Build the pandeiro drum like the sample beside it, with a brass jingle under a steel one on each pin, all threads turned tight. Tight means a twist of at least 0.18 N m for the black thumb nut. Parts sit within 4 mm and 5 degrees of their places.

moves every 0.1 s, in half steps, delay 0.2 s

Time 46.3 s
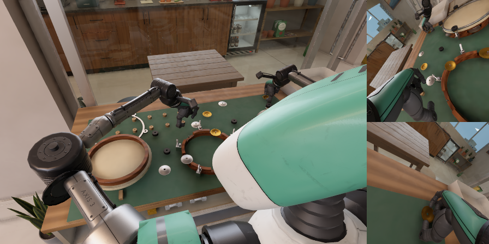C541 R609641461501600499516501599021t517521606i517571607m506544570r490540562l479539556e625589349 L505627398500600499438499421032t516485608i516421609m506457574r490460566l479461559e442579307

R470424476500490500500 L540520539
R461418462t500506498i501493498m500501498r499501498l500501498 L522510518
R455424446t500507498i501492497m500500497r499500497
R450442429501494499500e510480494
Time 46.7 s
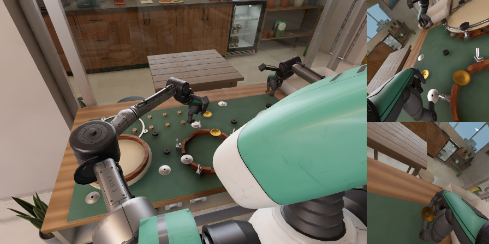C541 R609630460500600499516501599021t517521607i517571608m506544568r490541561l479540555e626586348 L513632408500600499437499422032t516485608i516421609m506457574r490460566l479461559e451580315

R434462411501492499500t501509497i502491496m500500497r500501498l500500498
R425484401500492500500
R427494399499494501500
R434500401499496501500i501491497m500501499r500501498l500501498
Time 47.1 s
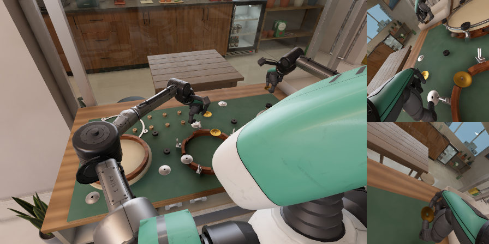C541 R597620445501600501512499599021t517521607i517571608m506544564r490542558l478541553e639580341 L513632408500600500437500422032t516485608i516421609m506457574r490460566l479461559e452581315

R432502400499496501500e496500504
R432502400499496501500e491494505
R432502400497496500500
R434502401497496500500
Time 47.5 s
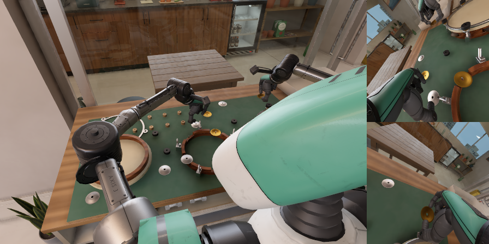C541 R586619428500600501510499600022t517521607i517571608m506545563r490543556l478542551e644580337 L513632408500600500437500422032t516485608i516421609m506457574r490460566l479461559e452581315

R434504401497496500500
R432504403499496501500
R431504401499496501500
R429504400497496500500e461494529
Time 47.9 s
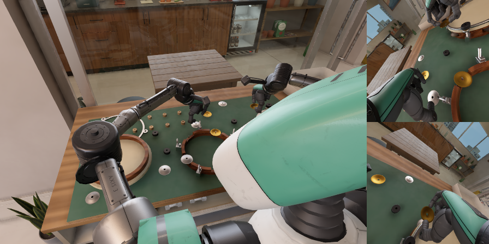C541 R571619407500600501507499600022t517521607i517571608m506545563r490543556l478542551e646579336 L513632408500600500437500422032t516485608i516421609m506457574r490460566l479461559e452581315

R431502401497496500500e456490531
R431502401499496499500e450490534
R432502403500496500500e443490535
R434502401499496501500e441488533
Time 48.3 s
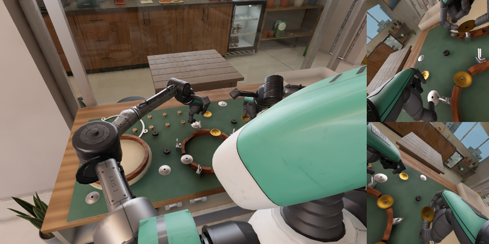C541 R557620388500600501505499600022t517521607i517571608m506545563r490543556l478542551e641576339 L513632408500600500437500422032t516485608i516421609m506457574r490460566l479461559e452581315

R434502401497496500500
R432502403499496499500
R432506403500496500500
R435512406499494501500
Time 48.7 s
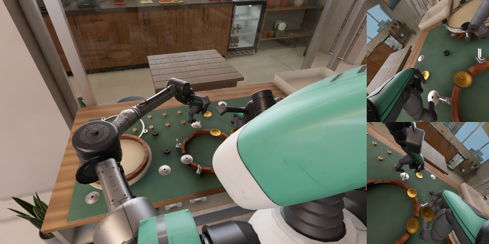C541 R545620371500600501502499600022t517521607i517571608m506545563r490543556l478542551e633573343 L513632408500600500437500422032t516485608i516421609m506457574r490460566l479461559e452581315

R440518411499494501500e419500524
R449530425e429506520
R461540441500496500500e441514515
R475548460
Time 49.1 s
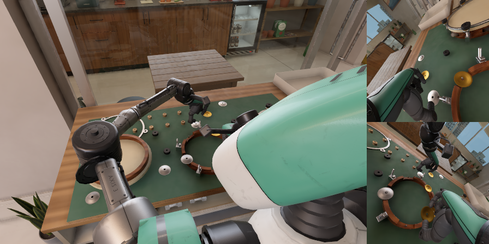C541 R532623353500600501499499600022t517521607i517571608m506545563r490543556l478542551e617571348 L513632408500600500437500422032t516485608i516421609m506457574r490460566l479461559e452581315

R484552476
R494538487
hold
hold
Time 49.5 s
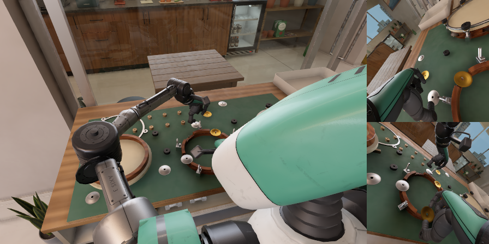C541 R527633346500600501497499600022t517521607i517571608m506545563r490543556l478542551e606574351 L513632408500600500437500422032t516485608i516421609m506457574r490460566l479461559e452581315

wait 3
R499502496
Rt499508497m500500499 L500500497
hold
hold
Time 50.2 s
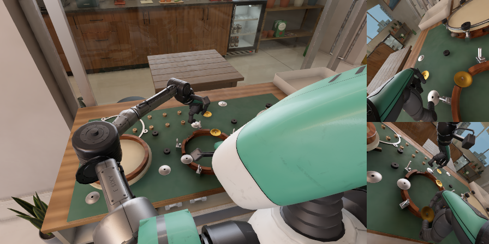C541 R527633346500600501497499600022t517521607i517571608m506545563r490543556l478542551e606574351 L513632408500600500437500422032t516485608i516421609m506457574r490460566l479461559e452581315

hold
R499508496 L496514496
R499514496 L492528494
R499520496 L490538495
